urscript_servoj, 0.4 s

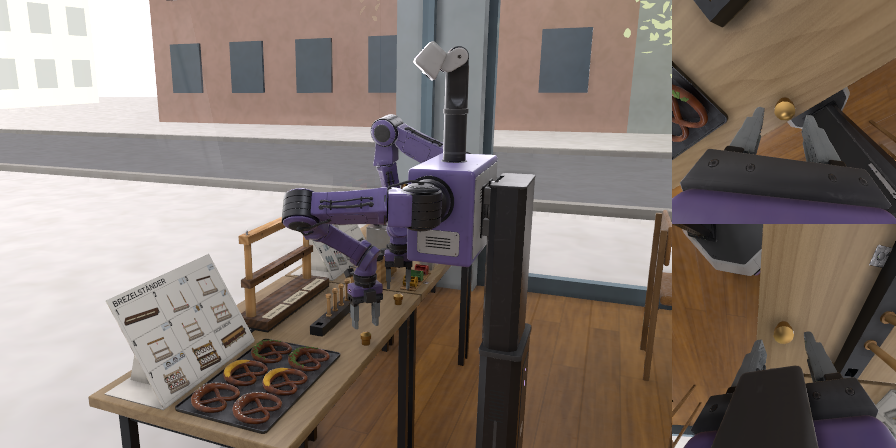R joints 122 0 -9 132 -43 14 -80, 302 -293 72, 0 0 -100, 94 34 0, 56. L joints 91 20 51 122 50 67 44, 289 51 70, 0 0 -100, -71 -70 0, 54. Torso joints 826. Base. Camera -327 1601 792, 40 -88 -24, -91 -41 -1
servoj([2.1369, 0.0069, -0.1573, 2.3039, -0.7465, 0.2428, -1.3962]) # right
rq_move(104) # right
servoj([1.5865, 0.3458, 0.8936, 2.1270, 0.8696, 1.1748, 0.7759]) # left
rq_move(108) # left
set_torso([0.826])
set_base([0.000, 0.000, 0.0000])

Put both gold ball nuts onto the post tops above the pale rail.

servoj([1.9519, -0.0378, -0.1640, 2.1873, -0.7219, 0.3315, -1.4106]) # right
servoj([1.4833, 0.3063, 0.8471, 2.0203, 0.8011, 1.1179, 0.8021]) # left
set_base([0.000, 0.000, -0.0001])
